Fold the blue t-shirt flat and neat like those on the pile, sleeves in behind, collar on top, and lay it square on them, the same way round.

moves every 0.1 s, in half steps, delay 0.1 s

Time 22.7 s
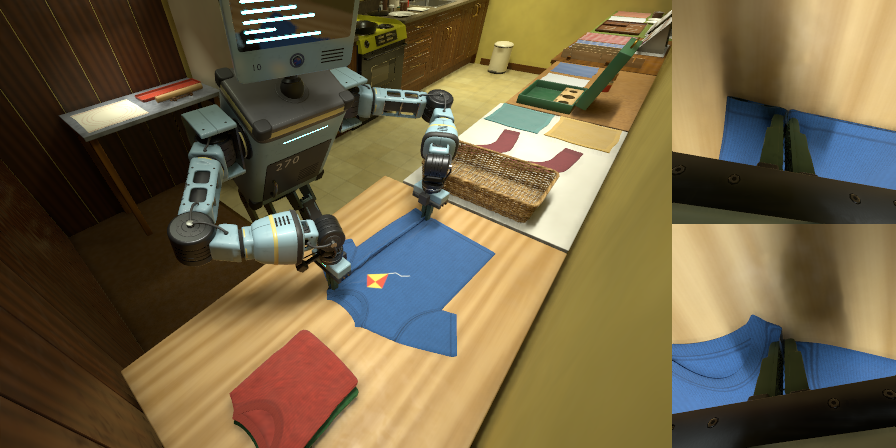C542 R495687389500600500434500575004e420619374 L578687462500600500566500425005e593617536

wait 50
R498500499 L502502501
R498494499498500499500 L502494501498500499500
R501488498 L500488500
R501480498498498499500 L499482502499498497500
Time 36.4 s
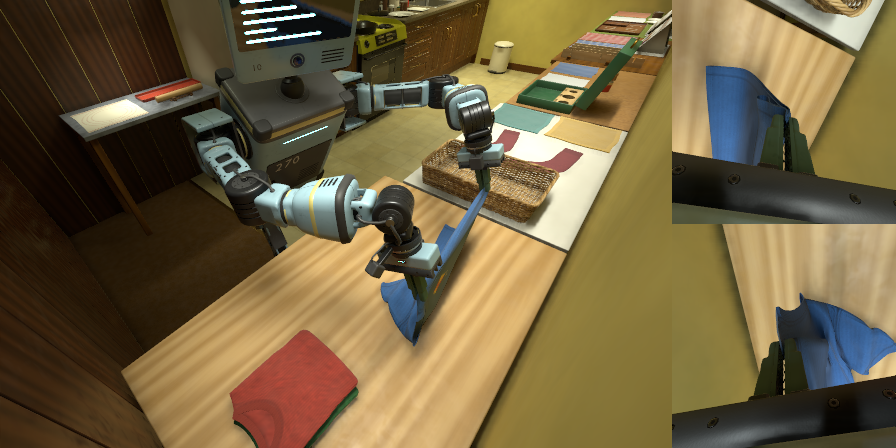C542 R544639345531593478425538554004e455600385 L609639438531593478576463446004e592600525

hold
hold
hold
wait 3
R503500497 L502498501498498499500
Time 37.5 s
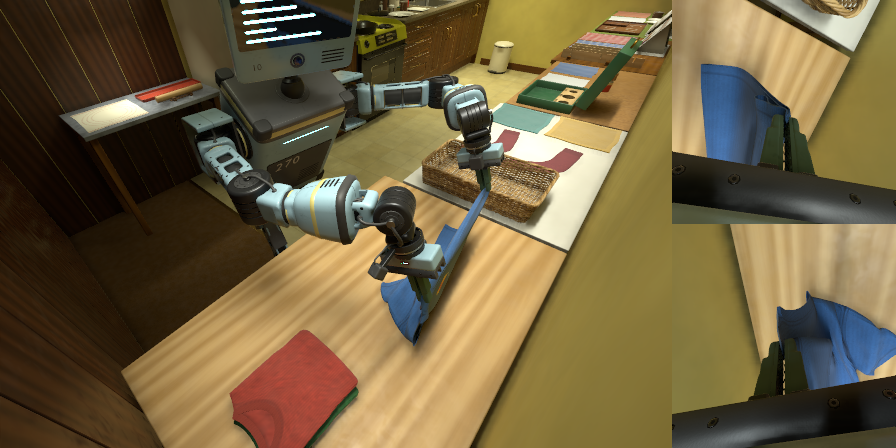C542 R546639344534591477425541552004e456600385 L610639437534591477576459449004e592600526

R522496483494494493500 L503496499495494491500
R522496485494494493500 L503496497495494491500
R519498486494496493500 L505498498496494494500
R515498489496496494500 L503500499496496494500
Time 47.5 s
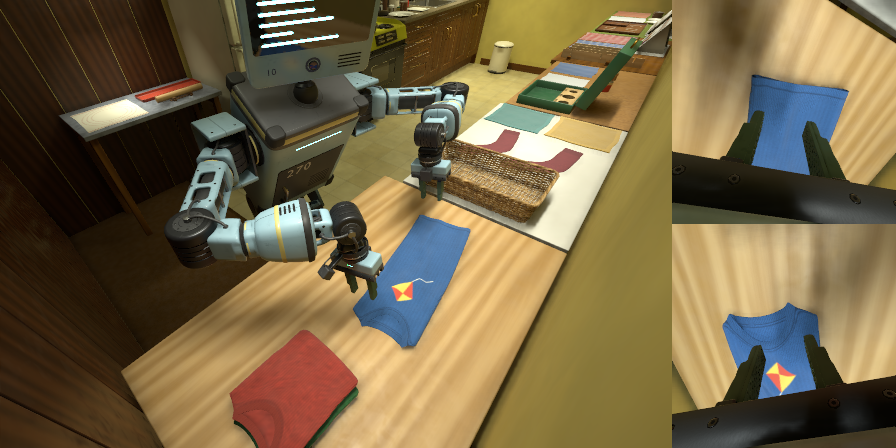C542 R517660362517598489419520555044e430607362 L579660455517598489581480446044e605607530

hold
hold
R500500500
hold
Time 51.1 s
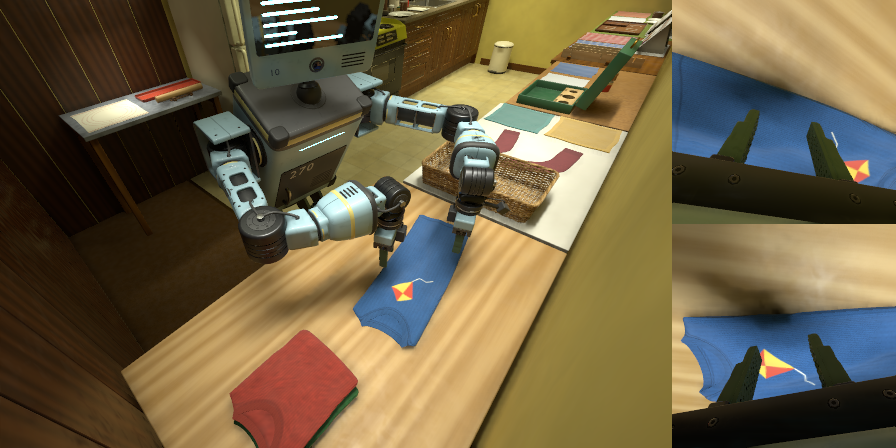C542 R534667399501600498544501590055e463613369 L587667409500600498456499410056e597611486

R515510526503518499500 L487510475502518501500
R515512526 L485512474e485498474
R514512523 L487512475
R514514523 L488512477
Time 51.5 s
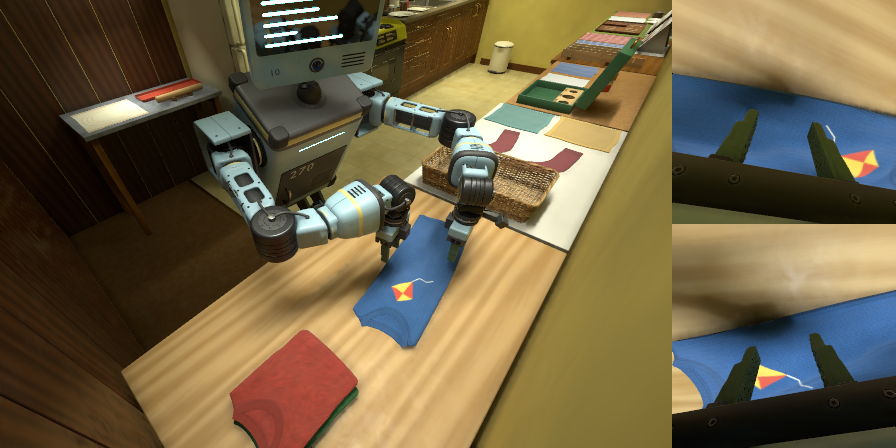C542 R537669405500600500556500583056e467615372 L584669403500600500444500417056e593611479

R515514522e519500512 L487514479
R513516521 L486516481
R513514516 L488514482
R513514516 L488514482
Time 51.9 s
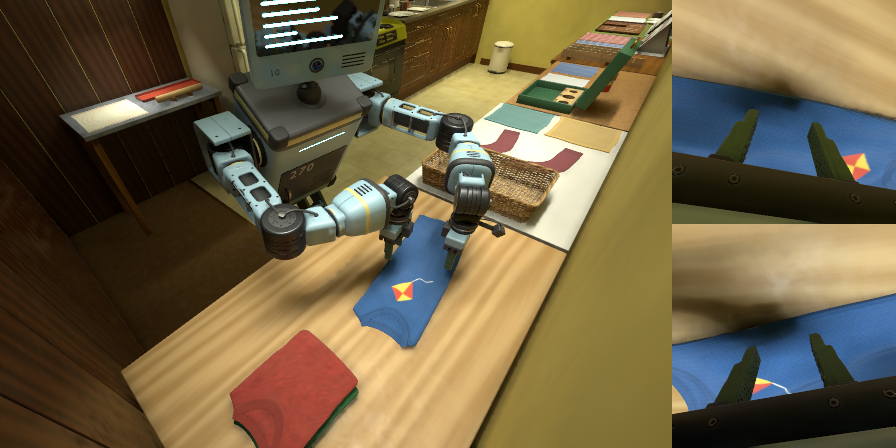C542 R541672409500600500556500583056e472616374 L581672399500600500444500417056e590613474

R511512515 L487512484
R511512515 L487512486
R511512515 L488512486
R510510513 L490512487
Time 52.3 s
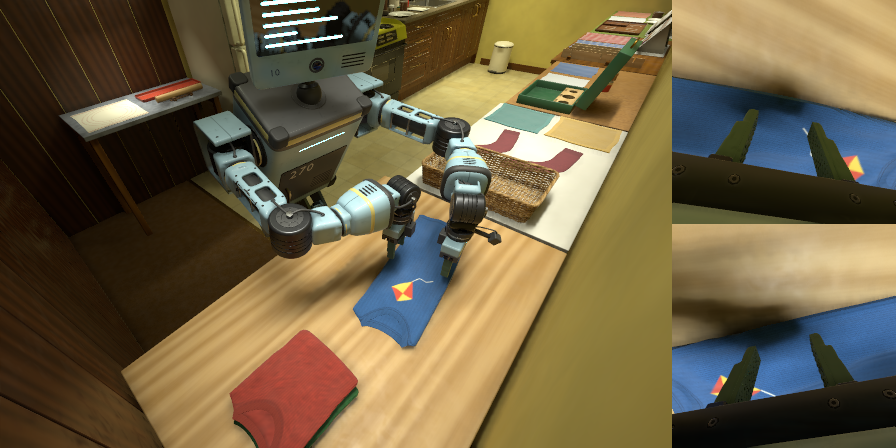C542 R543675413500600500556500583056e475618377 L578675395500600500444500417056e587614471

R505506509 L494508493
hold
hold
hold
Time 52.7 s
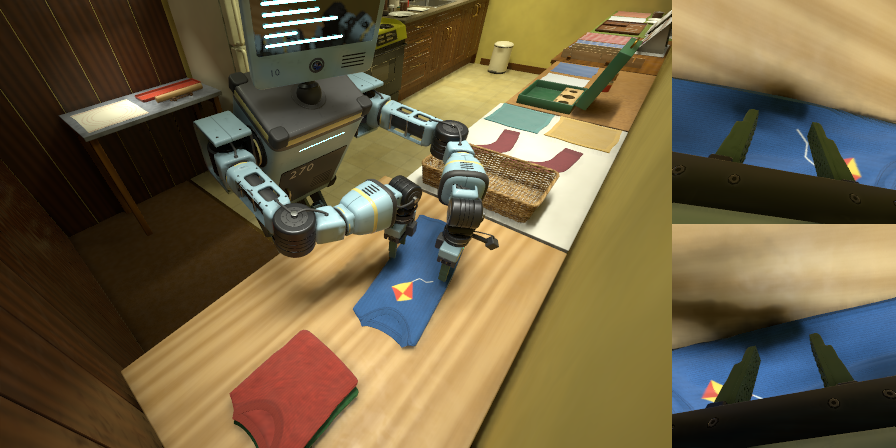C542 R544677415500600500556500583056e476619378 L577677393500600500444500417056e586615469

hold
hold
L499498497
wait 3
R500506500 L501506503
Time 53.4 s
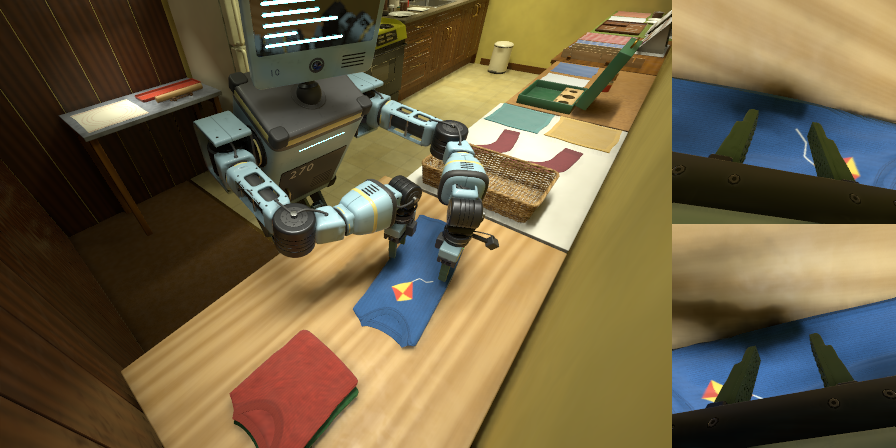C542 R544677415500600500556500583056e476619378 L577677393500600500444500417056e585615469

R500514500 L501514503
R500522500 L504522502
R500524500 L504524502
R500524500 L504524502
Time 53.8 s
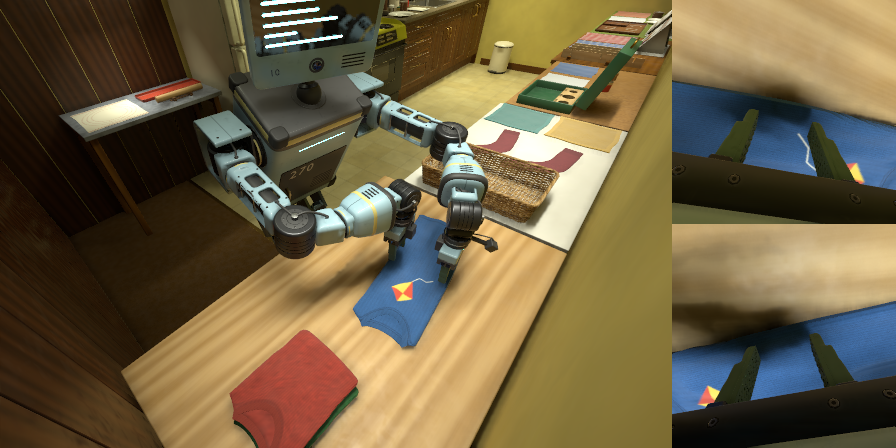C542 R544680415500600500556500583056e476621379 L577680393500600500444500417056e585617469

R500522500 L504524502
R500520500 L502522501
R500518500 L500518500
R500514500 L498514499
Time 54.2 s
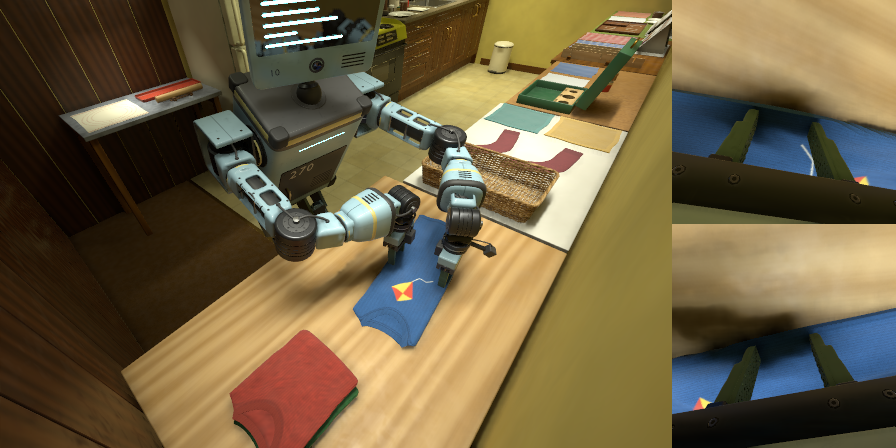C542 R544685415500600500556500583056e476624379 L578685394500600500444500417056e585619469

R500510500 L498510499
R500508500 L500508500
R500508500 L502508501
R500508500
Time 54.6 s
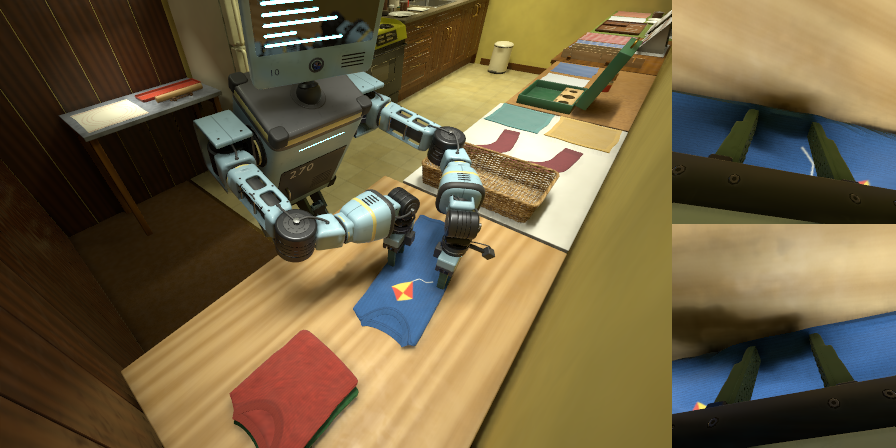C542 R544686415500600500556500583056e476625379 L577687393500600500444500417056e585621469

R500508500500500500494 L502506501500500500494
hold
hold
hold
R500508500502500501494 L502506501500500500495
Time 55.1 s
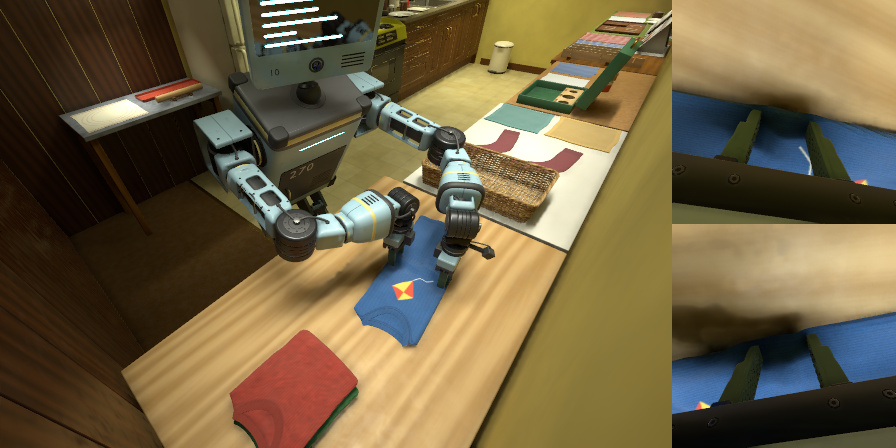C542 R544686415501600499556500583050e476625379 L577687394500600500444500417050e585621469

hold
hold
R500508500500500500495 L500506500500500500494
hold
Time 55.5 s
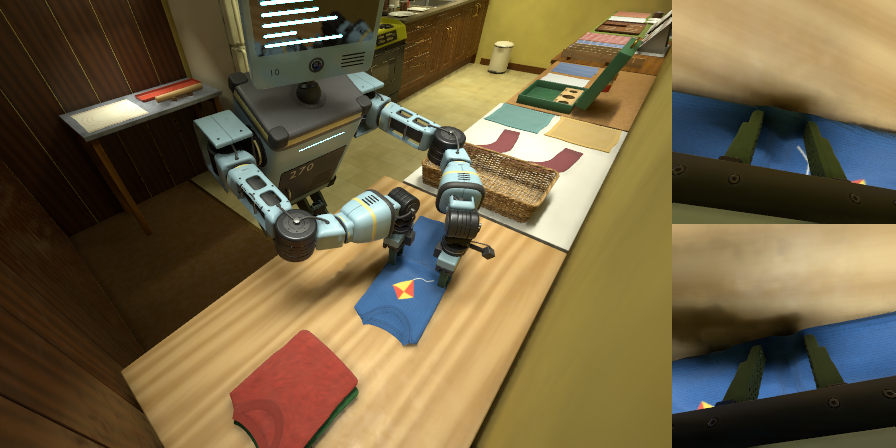C542 R544686415500600500556500583045e476625379 L577687394500600500444500417046e585621469

hold
R500508500502500501495 L502506501500500500495
hold
hold
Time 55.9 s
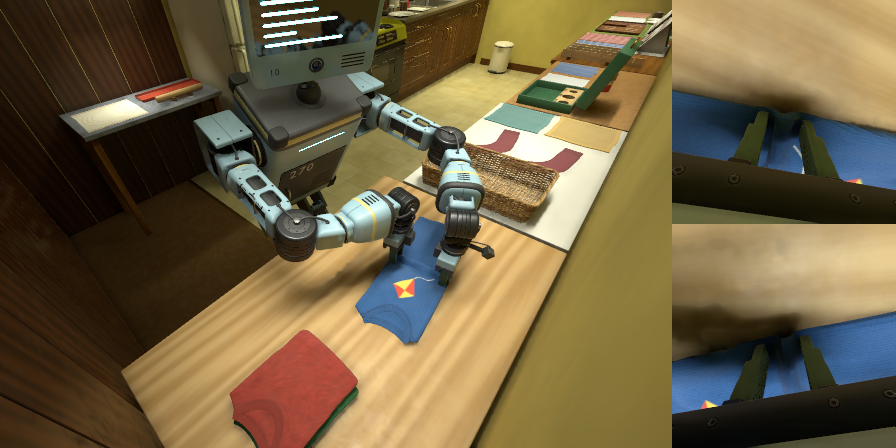C542 R544686415500600500556500583036e476625379 L577687394500600500444500417036e585621469

R500508500500500500494 L500506500502500501495
hold
hold
R498508499502500501495 L502506501500500500494
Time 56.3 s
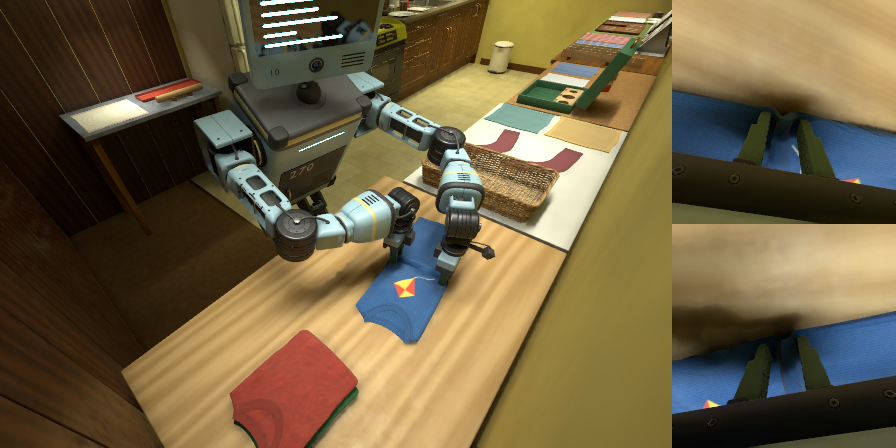C542 R544686415500600500556500583030e476625379 L577687394500600500444500417031e585621469

hold
hold
R500508500500500500494 L502506501500500500495
hold
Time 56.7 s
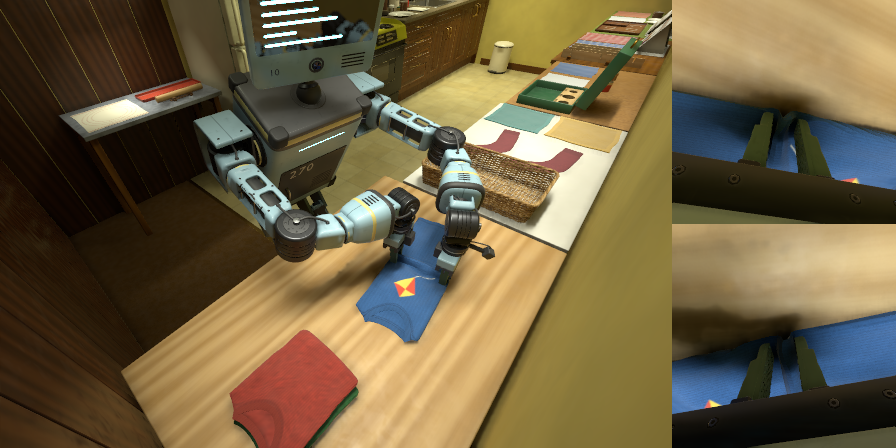C542 R544686415500600500556500583025e476625379 L577687394500600500444500417025e585621469

hold
R500508500501500503495 L500506500500500500494
hold
R500508500500500500500 L502508501
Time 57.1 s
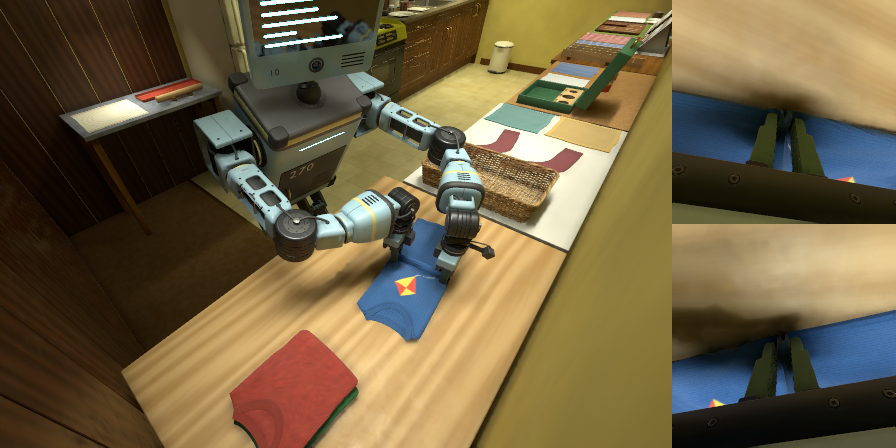C542 R544686415500600500556500583016e476625379 L577686394500600500444499417016e585621469

R500508500500500500494 L502508501500500500494
hold
hold
R498508499500500500495 L502508501503500499494
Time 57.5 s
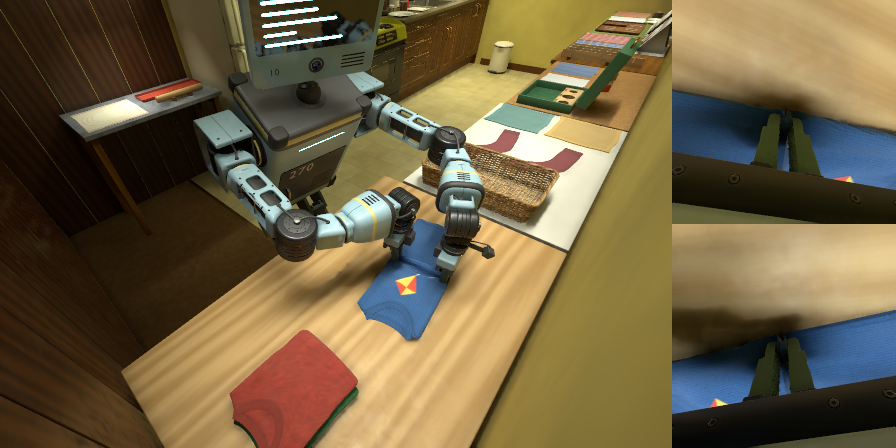C542 R544686415500600500556500583011e476625380 L577686394500600499444499417012e585621469

R498508499500500500495 L502508501503500499494
hold
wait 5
R498502499 L501502498
R498496499 L501496498499500502500
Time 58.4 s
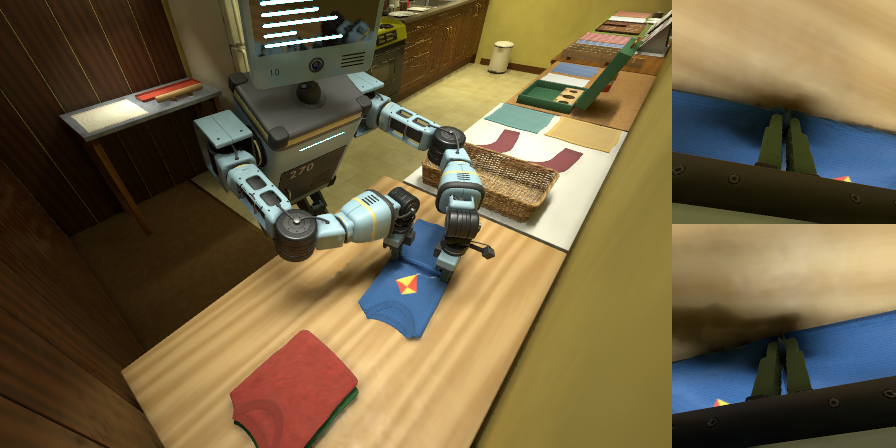C542 R544686415500600500556500583007e476625379 L577686394500600500444500417007e585621469

R498490499e501488498 L501490498
R498484499e503484497 L500482500
R499478497499500502500 L498478499e504482502
R499476497 L498476499498500499500
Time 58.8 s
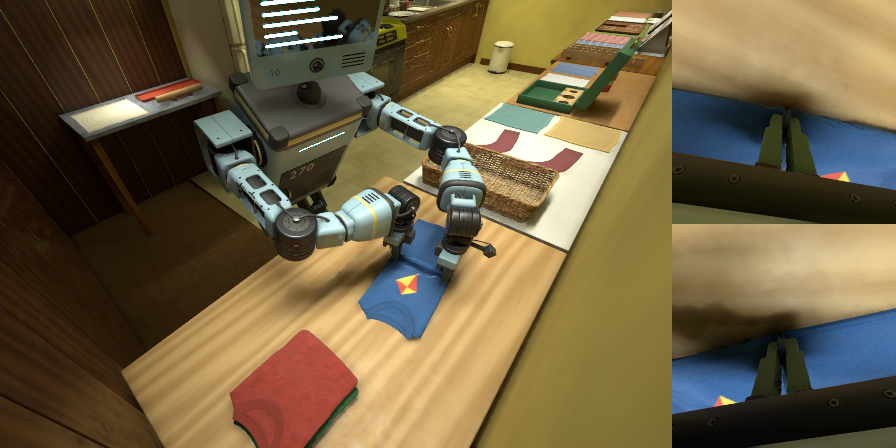C542 R544684415500600500556500583007e476623379 L577684393499600500444499417007e585620469

R499470497497500501500 L500468496497500501500
R497466497 L499466497
R497458497497500503500 L497460497497500503500
R495454496497500503500 L498456495
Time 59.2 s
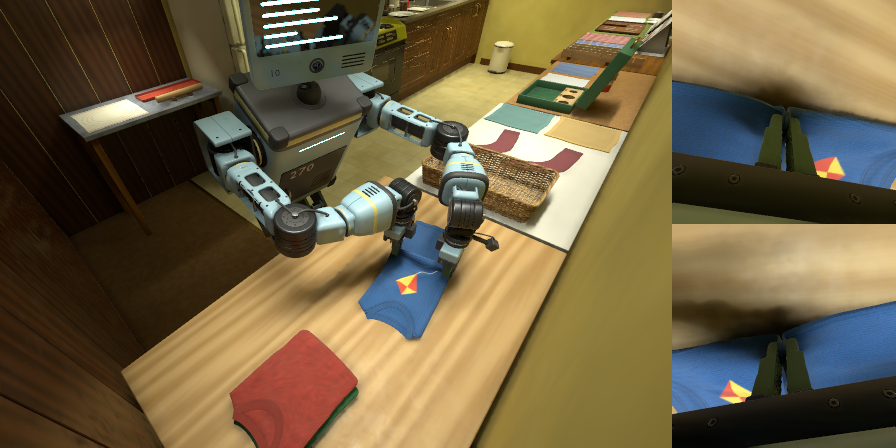C542 R544678414499600498556502583007e476619378 L577678393499600498444498417007e586616470

R498448495497500503500 L499448493497500503500
R495446491494500504500 L494444493497500503500
R495442491494500504500 L494440493494500504500
R494438493494500504500 L493438491494500504500e502468501
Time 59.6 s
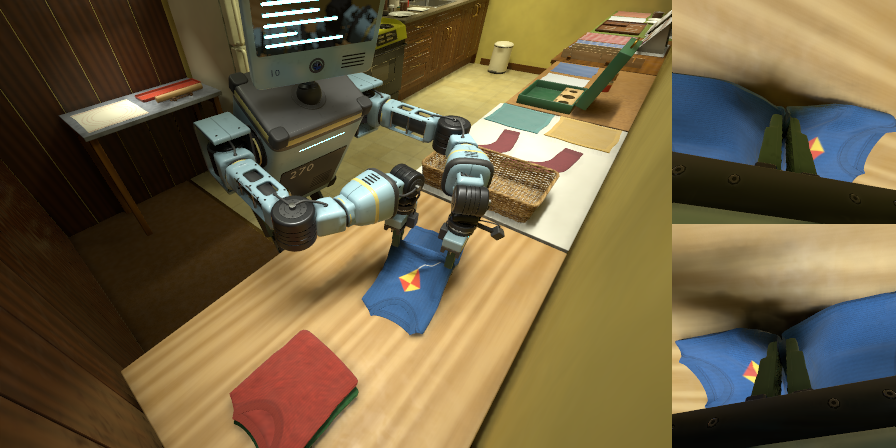C542 R543666413497600495556506583007e477613378 L576666392497600496444495417007e587611470

R491434490493500506500e503452503 L494436489493500506500e501466498
R490432487491500507500e502446505 L491432485491500507500e500470500
R491434485491500507500e501434507 L491432485491500507500e498472499
R491434485491500507500e502428512 L491434485491500507500
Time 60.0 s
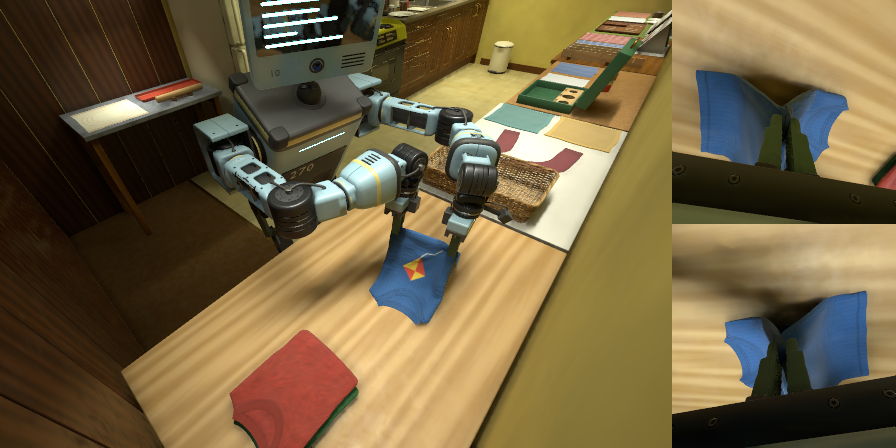C542 R541652410493599490555512582007e478603379 L575652389493599490445487418007e587604471

R491434485491500507500e498426514 L491434485491500507500e497486501
R490436487491500507500e495420517 L491436485491500505500e495476496
R490442487491500507500e494428519 L490444487491500505500e497472497
R491440485491500507500e491436520 L491438485491500505500
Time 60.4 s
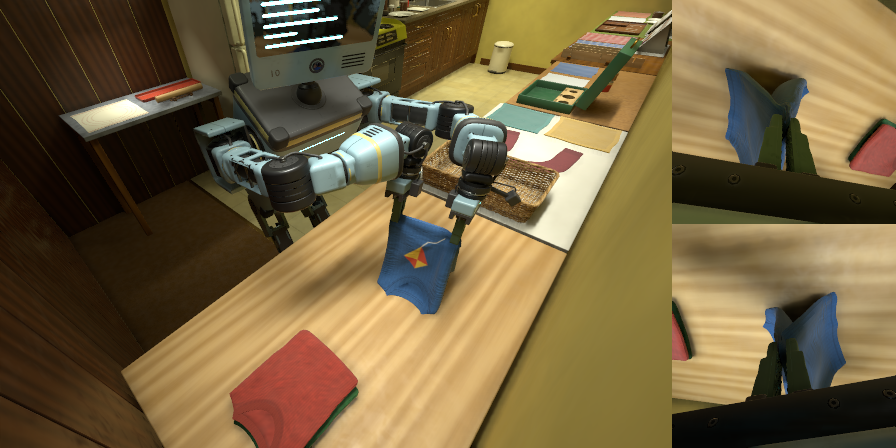C542 R539638408488598483554521581007e477586381 L573638386488598483445479419007e586599470

R492450488491500505500e491444520 L492450488493500506500
R494454489491502505500e492456518 L492454488491500505500
R494460489494500504500e496470514 L493460491494500504500
R495464491494500504500e496470516 L495466491494500504500
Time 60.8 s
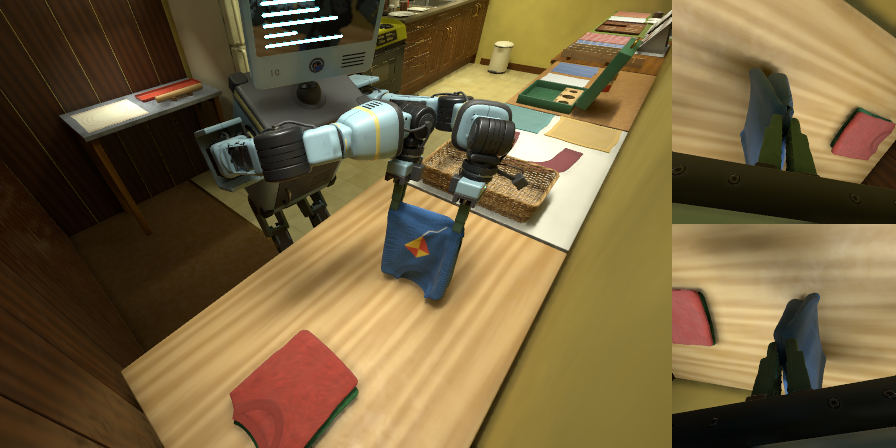C542 R537626405484596477554528580007e475574386 L571625383484596477446472420007e585594470

R495468491494500504500e493468517 L495468491
R496476494e494472515 L496476494497500503500
R496478494497500503500e496482509 L498478495497500503500
R496482494e498490506 L498482495497500503500
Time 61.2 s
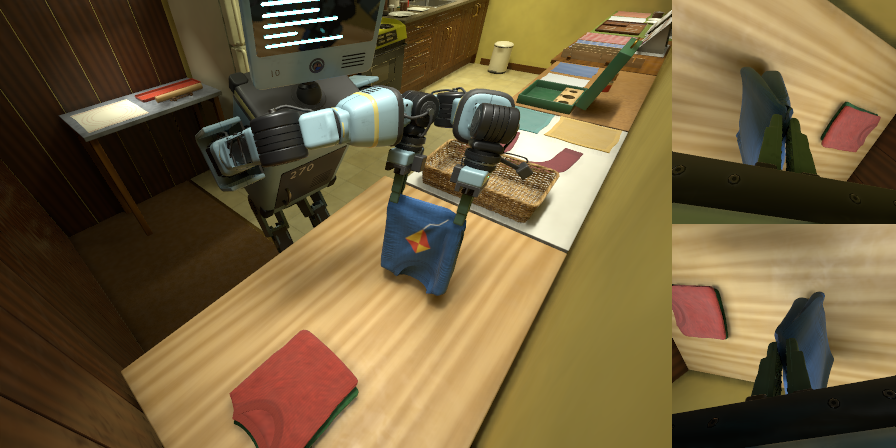C542 R536619403482595474553532579007e474567389 L570619382482595474447468421007e583591469

R498486495497500501500 L497486497
R499486497 L497488497497500501500
R498492499497500501500 L498490499
L500498500
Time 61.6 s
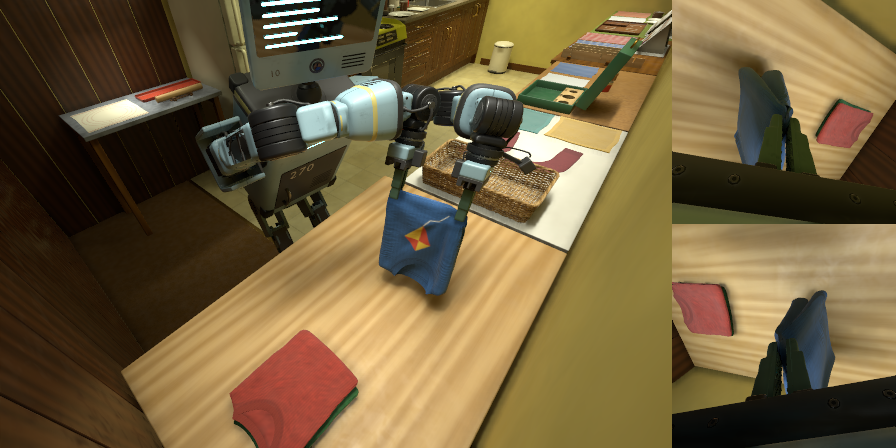C542 R536615402481594472552534578007e474566390 L569615381481594472447466422007e583590468

R500500500
hold
L500500500
hold
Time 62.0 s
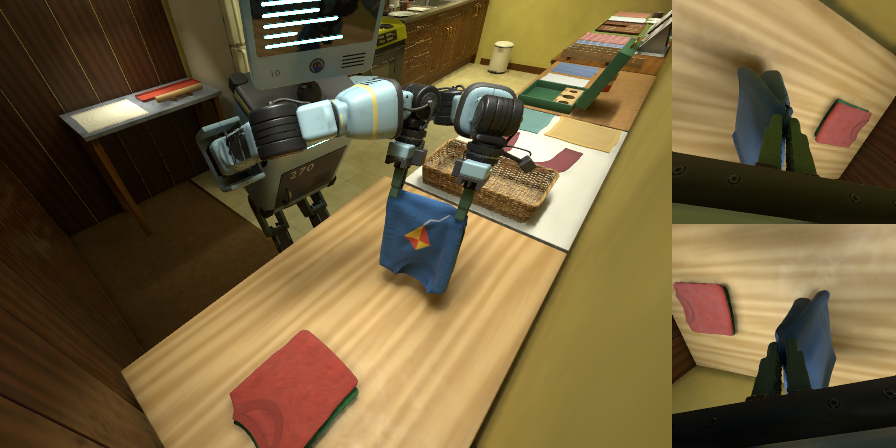C542 R535615402481594471552535578007e474565390 L569615381481594472447466422007e583590468

hold
hold
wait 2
B500499500
B501496498
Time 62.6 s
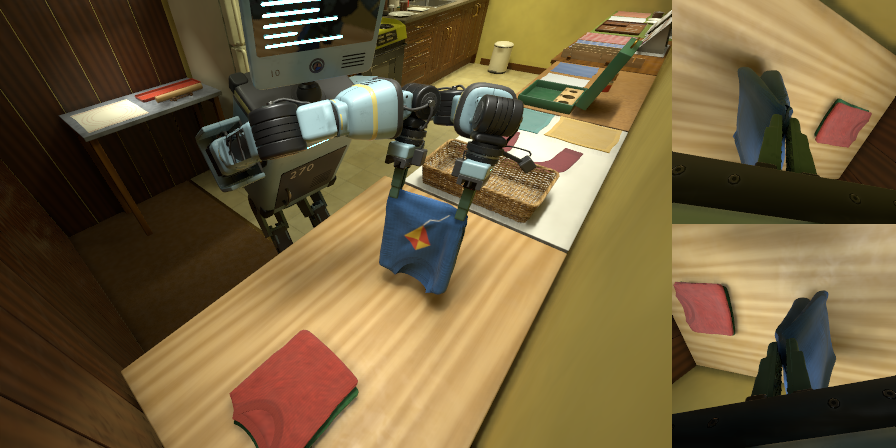C542 R535615402481594471552535578007e474565390 L569615381481594472447466422007e583590468

B502492495
B504487493
B505481491
B506477488
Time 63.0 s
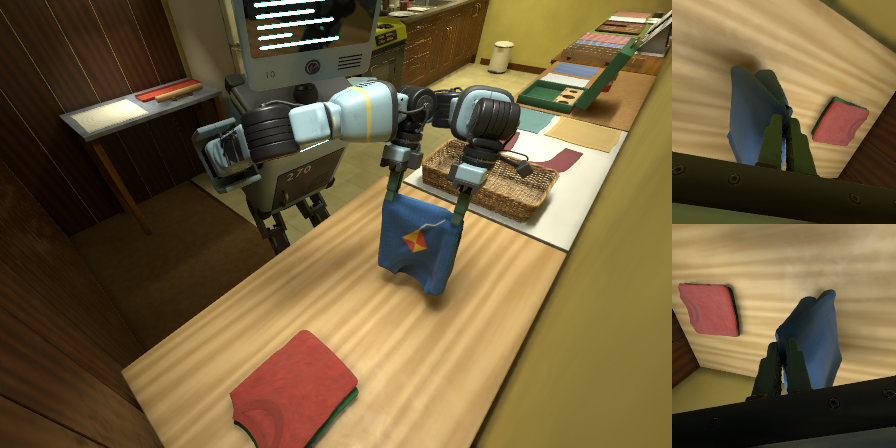C542 R531615398480594471553535577007e471565387 L565615376480594472446465423007e581590464

B507473486
B508470485
B509468483
B509466482
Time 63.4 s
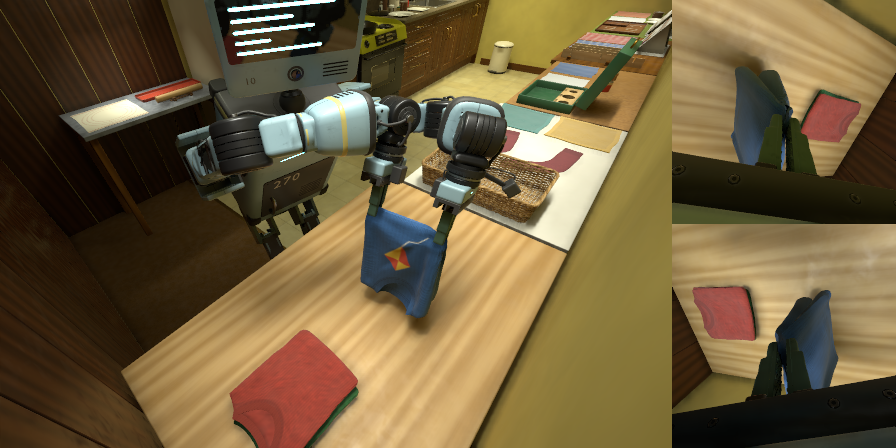C542 R519615384479594472557535575007e459565378 L552615361479594473443466426007e572590450

B510464482
B510463481
B509464481
B509465482
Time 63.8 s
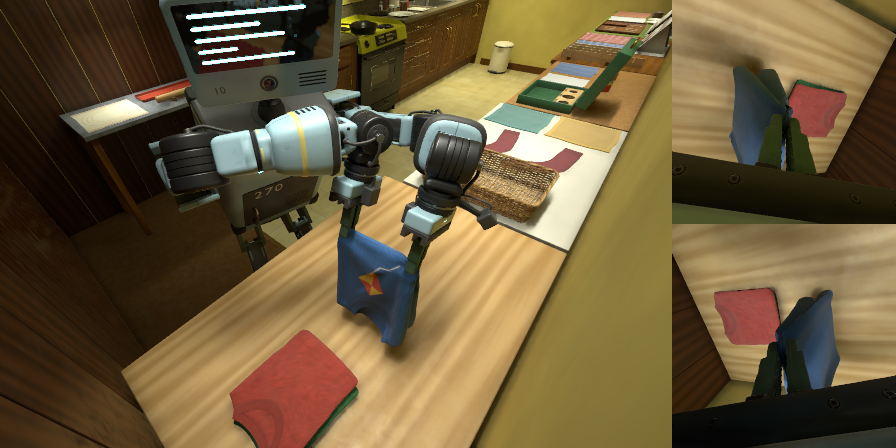C542 R503615368478594474561534571007e443565365 L534615342477594474439466429007e559590430

B509467483
B509469484
B508471485
B507475487
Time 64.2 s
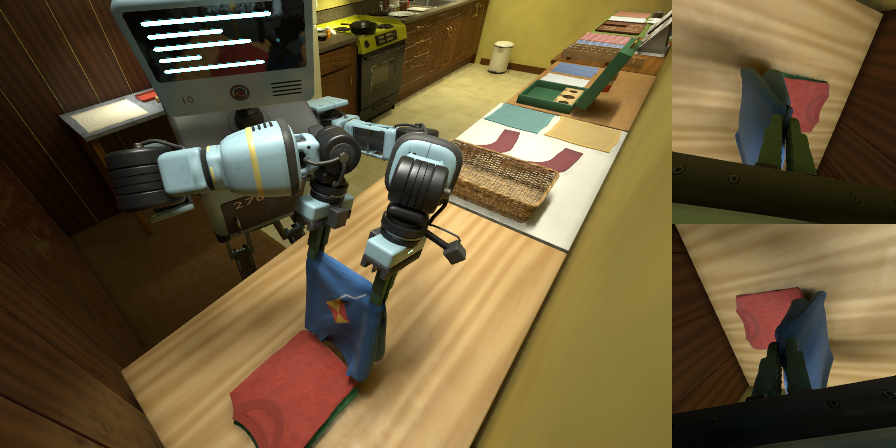C542 R487615354476594475565534568007e426565354 L517615327476594475435466432007e547590413

B505479489
B504484491
B503488494
B502493496
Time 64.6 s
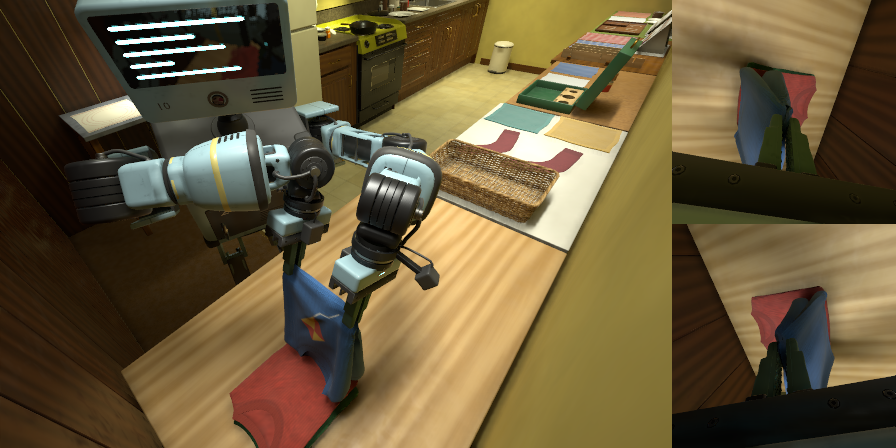C542 R477615346476594476567534566007e415565347 L506615318475594476433466434007e538590402

hold
hold
hold
hold
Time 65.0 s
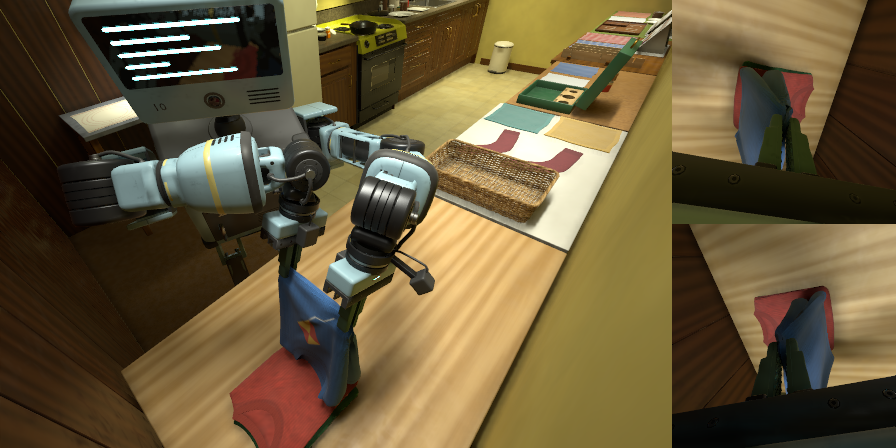C542 R476615345475594476567535566007e413565346 L505615317475594476433466435007e536590400

hold
hold
hold
hold
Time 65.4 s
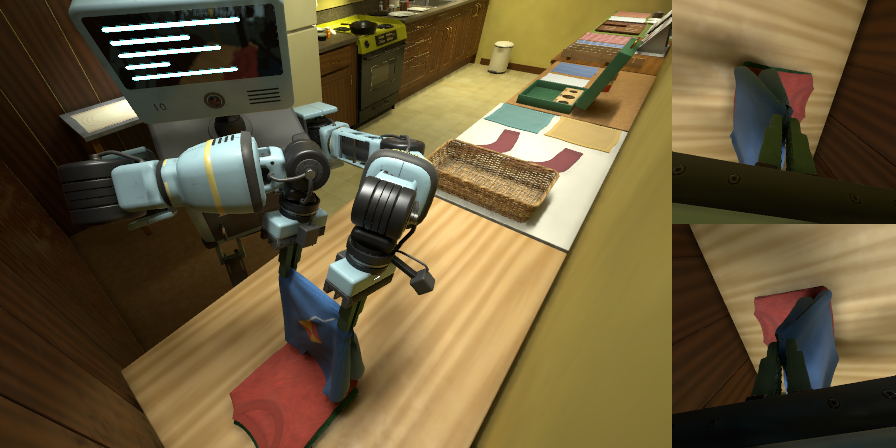C542 R476615345475594476567535566007e413565346 L505615317475594476433466435007e536590400

hold
hold
hold
hold
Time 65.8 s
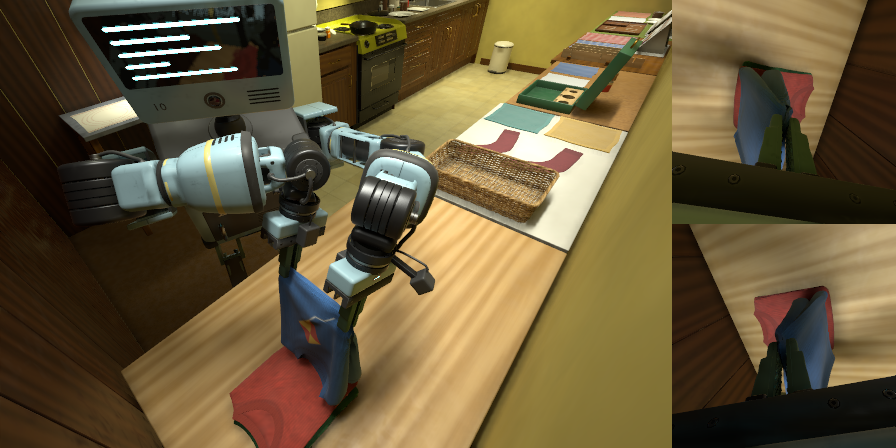C542 R476615345475594476567535566007e413565346 L505615317475594476433466435007e536590400

hold
hold
R498500499
R497500497 L498500499
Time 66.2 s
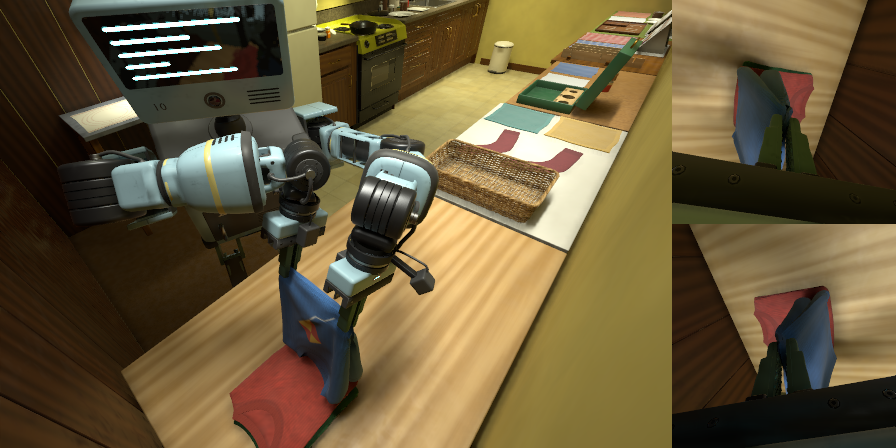C542 R476615345475594476567535566007e413565346 L505615317475594476433466435007e536590400

R495500496499500502500 L495500496497498501500
R492500494497500503500 L492500494497498503500
R489500491496500505500 L491500492496500505500
R486500487496500505500 L486500487496500505500
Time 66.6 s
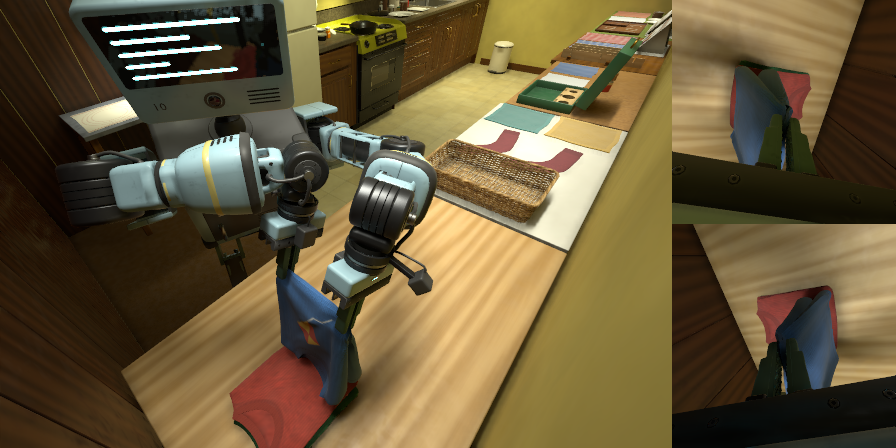C542 R475615344474593474566536565007e413565345 L503615316474593474434464435007e536590400

R481500483493498506500 L481500483493500506500
R476500479492498508500 L478500480492498508500
R472500475490500509500 L474500478492498509500
R467500471489500511500 L470502474489498511500
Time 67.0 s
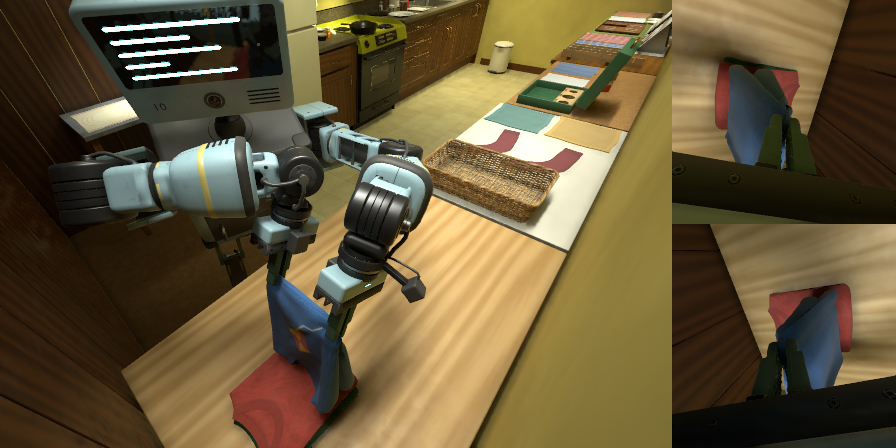C542 R470615340470590470564543564007e411565345 L499615312470590470436457436007e535591398

R464502467488498512500 L464502467486500512500
R461502464486498513500e483490499 L461502464486500513500
R458502460486500513500e481480505 L459504463486498513500
R458502460486500513500e483474510 L460504461486498513500
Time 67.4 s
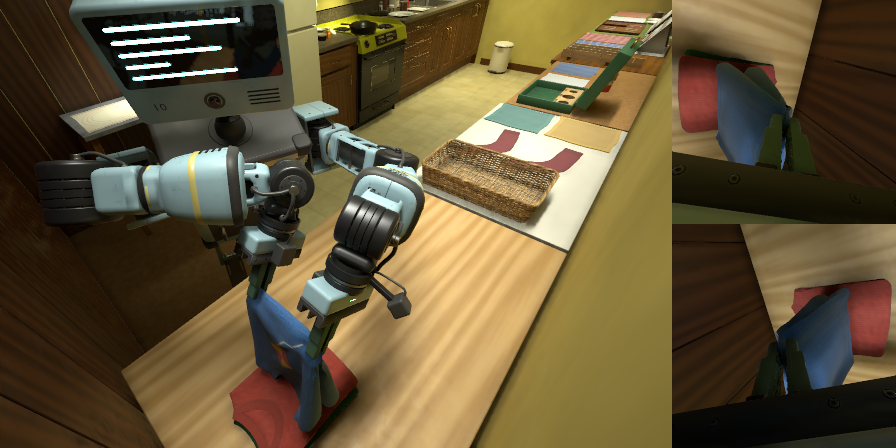C542 R462616332462584461559555560007e407564343 L491616305462584461441445440007e532595396

R458504460486500513500e482482506 L458502460486500513500
R456506460487500514500e482494497 L459504459486500513500
R459504459487500514500 L459504459486500513500
R462504462488500512500 L462506462488500512500
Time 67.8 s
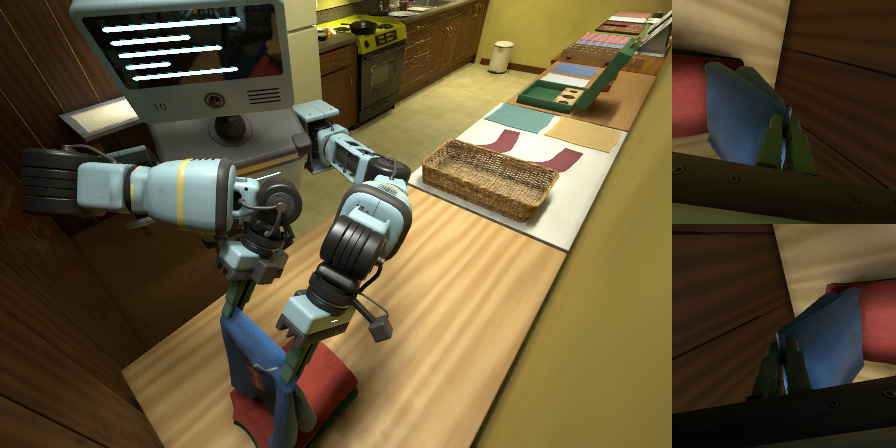C542 R452617323454575453552566554007e403560344 L482616296454575452448434446007e527599393

R467506466489500511500 L467508466489500511500
R470506468489500511500 L469506470489500511500
R475506472490500509500 L475506472490500509500
R477506477492500508500 L480504476491500507500
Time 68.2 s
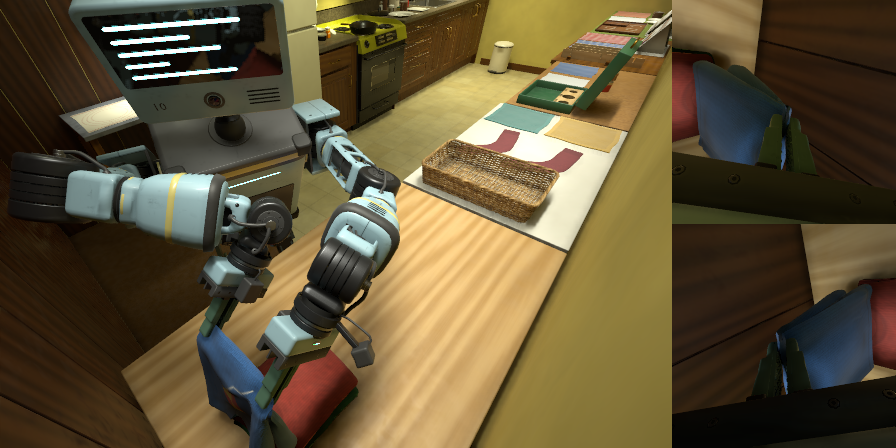C542 R445618315448567447547575548007e400561342 L474618288448567447453426452007e521603389

R482504481496500505500 L482502481493500506500
R487502486496500505500 L485502485496498505500
R491502490 L489502489e489496495
R494502493497500503500 L494502493497500501500e496492498
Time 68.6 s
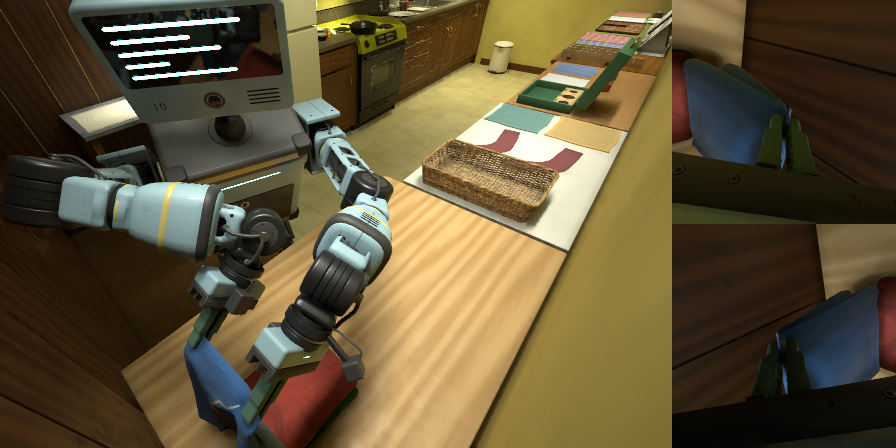C542 R441619311445563444544578545007e398562341 L470619284446563444457422455007e517605387

R495500496 L495498496e496498498
R497500497 L497502497499500502500
hold
hold
